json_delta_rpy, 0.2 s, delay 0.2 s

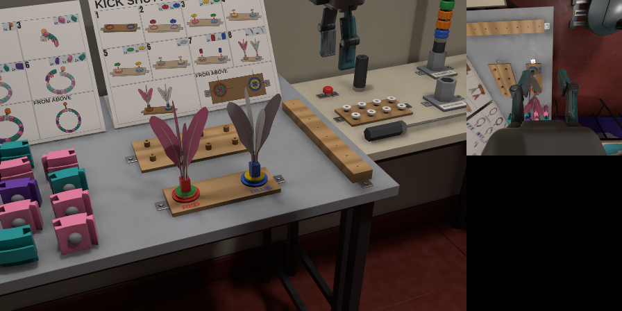R 626 188 269, 0 -4 -100, -100 0 0, 50. Base. Camera -84 603 585, 81 -26 -53, -33 -94 -3

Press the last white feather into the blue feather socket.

{"done": true}
